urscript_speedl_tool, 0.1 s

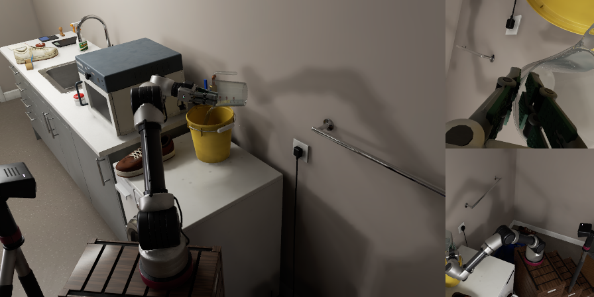R -82 758 1561, 95 19 -24, 25 -1 97, 10. Camera 1089, -3 54 84, 100 5 0

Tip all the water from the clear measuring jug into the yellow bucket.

speedl(in_tool([-0.011, 0.016, -0.051, 0.00, -0.40, -0.02]), a=5)
rq_move(254)
